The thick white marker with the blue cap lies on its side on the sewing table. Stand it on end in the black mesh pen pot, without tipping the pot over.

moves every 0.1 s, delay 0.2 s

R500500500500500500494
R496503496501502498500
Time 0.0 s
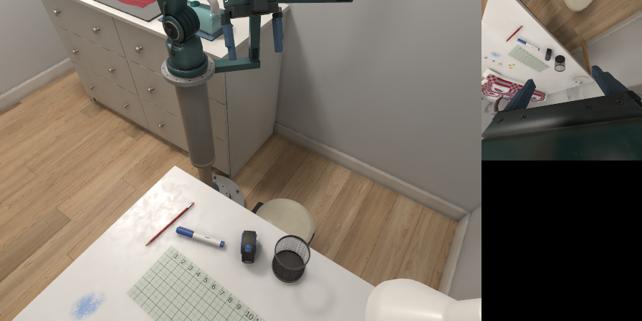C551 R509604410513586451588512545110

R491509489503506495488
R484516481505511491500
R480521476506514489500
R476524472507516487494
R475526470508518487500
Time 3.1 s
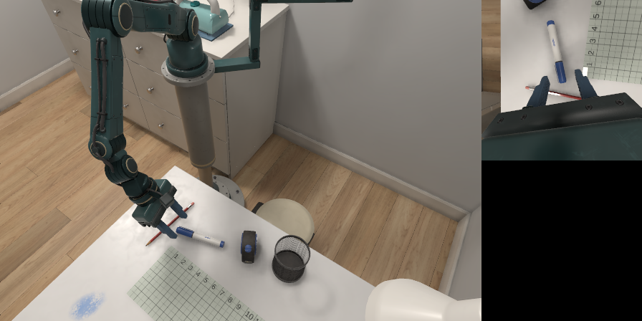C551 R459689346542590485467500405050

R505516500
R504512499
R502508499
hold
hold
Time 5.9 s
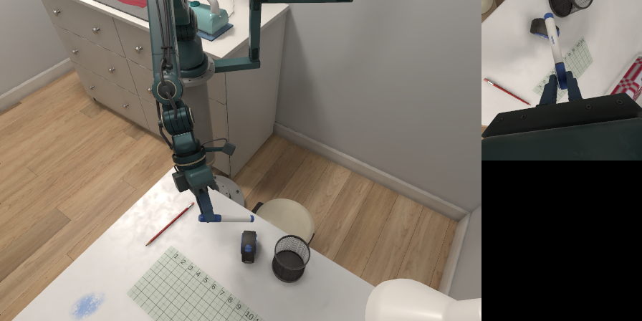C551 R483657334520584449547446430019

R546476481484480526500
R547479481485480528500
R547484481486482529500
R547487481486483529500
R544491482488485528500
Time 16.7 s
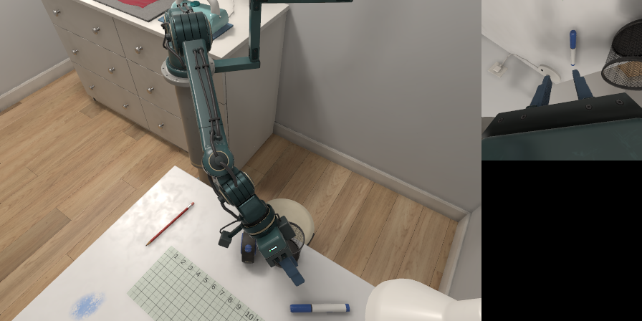C551 R528665305554572456497554584041

R503524488521517476500
R504527490521516477500
R505533492518513481500
R505536494513510486500
R505533497507505492500
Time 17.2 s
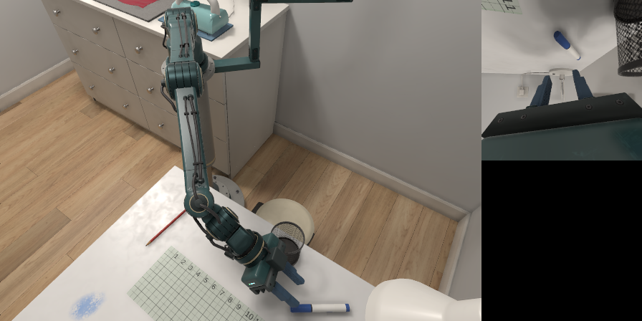C551 R530677299569561461538515591041

R503526498
R502514499
hold
R500500500
hold
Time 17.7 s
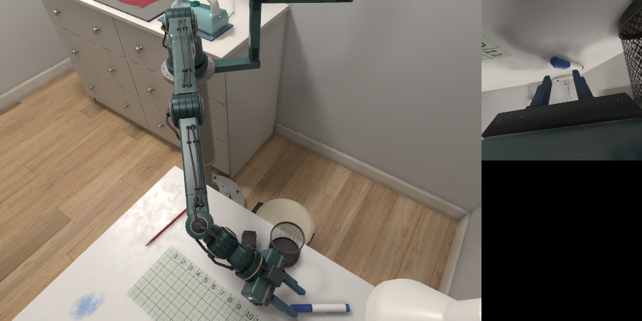C551 R531689298573557462545503589041

hold
R502506499
R505511498501501500500
R506515498
R504513497
R502511499
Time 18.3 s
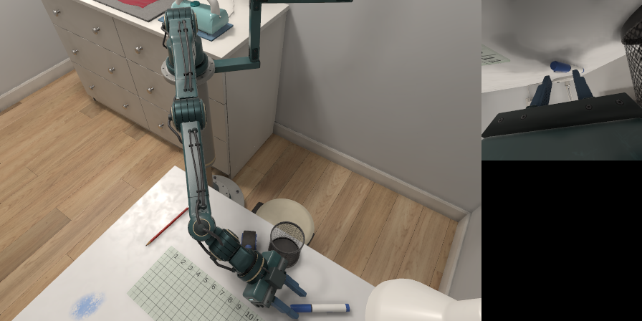C551 R532692298573557462545503589041

R502507499
R501503500
hold
hold
R500500500500500500460
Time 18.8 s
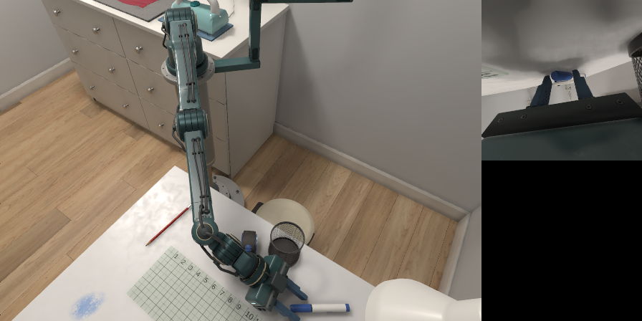C551 R533696297572557462546502589041

hold
hold
hold
hold
hold
hold
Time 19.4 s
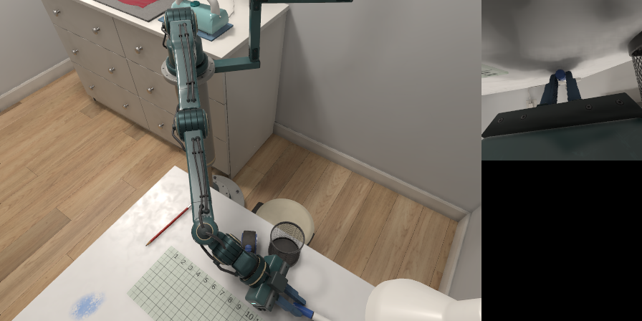C551 R533696297572557461546502589016

hold
R500492500500500501500
R500483500499499502500
R500468500496497505500
R499460502493495509500
R498450504488492517500
R497446506484488523500
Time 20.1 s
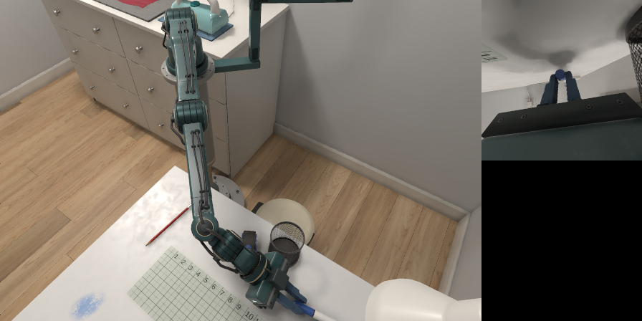C551 R533690297571559461544505590016

R496444509483485527500
R495448511484484528500
R495452513485483529500
R495456514486482529500
R496460516488481529500
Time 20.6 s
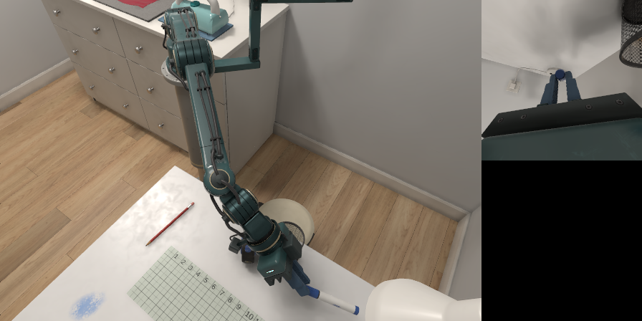C551 R532664300555573458517540590016

R495465516490480528500
R495469518492479529500
R494473519493479529500
R495480520495478529500
R494484520496478528500
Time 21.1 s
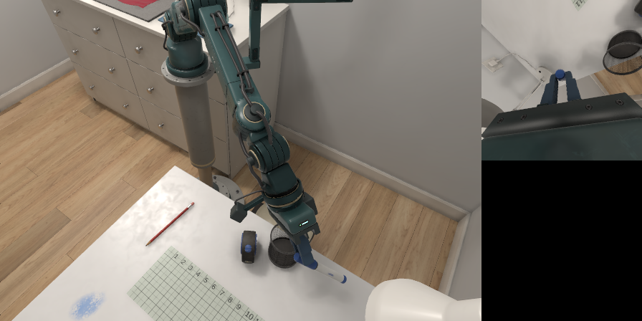C551 R529645308529585457464552577016

R494489520498477528500
R494494520500478528500
R495501519502479527500
R496504518503481524500
R496508516503485518500
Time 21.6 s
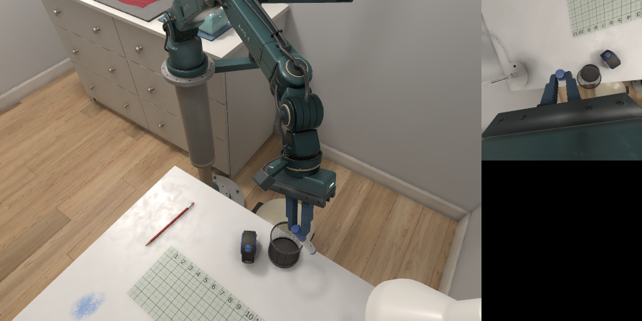C551 R526637318503591458419526552016

R497510514502490511500
R498508509501495506500
hold
hold
hold
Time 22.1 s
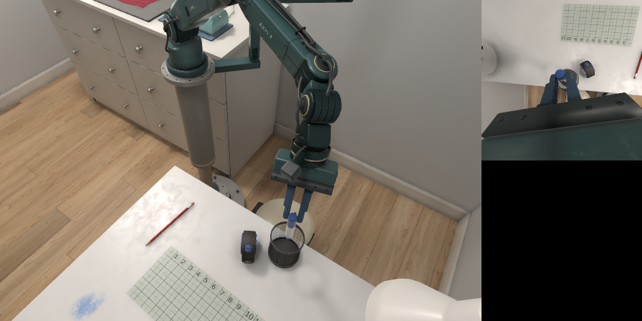C551 R525641326487591461405500532016

R500510500
R500521500500500499500
R500533500
R500539500500500499500
R500543500
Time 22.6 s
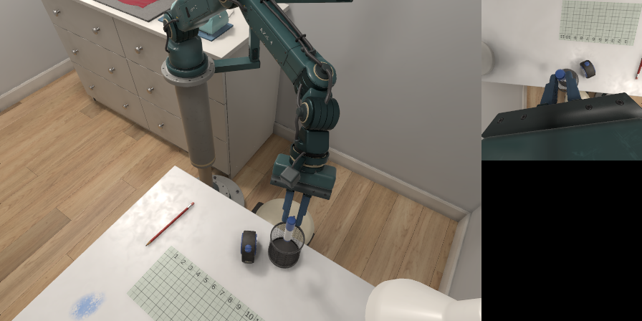C551 R525646326487591461405500532016

R500540500
R500534500
R500526500
R500517500
R500511500
